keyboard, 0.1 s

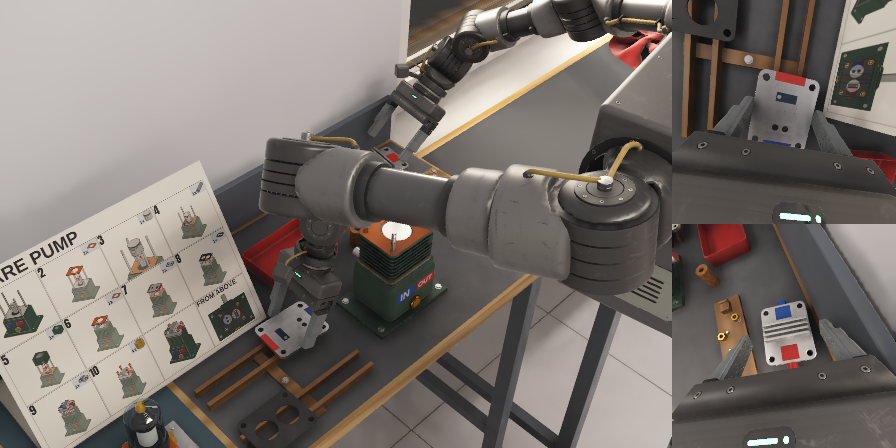R 114 1062 1412, -59 70 -40, -57 0 82, 94. L -69 1086 942, -28 93 -24, -65 0 76, 82. Camera 1128, 0 67 74, 100 0 0

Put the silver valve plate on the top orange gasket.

L> d4 r22 w1 e8 x6
